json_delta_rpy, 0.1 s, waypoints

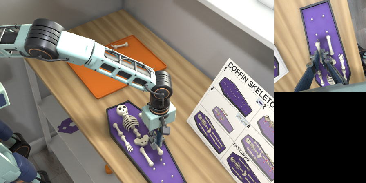R 457 -474 871, 0 1 -100, -99 13 0, 9. Base. Camera -65 -1081 1930, 41 57 -71, 81 -58 1

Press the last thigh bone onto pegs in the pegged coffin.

{"arm": {"position": {"x": -3.1, "y": -8.5, "z": -16.4}, "rotation": {"roll": -0.5, "pitch": 0.0, "yaw": 0.1}, "grip": 0.00}, "base": {"forward": 0.4, "left": -0.2, "turn_left": 0.0}}
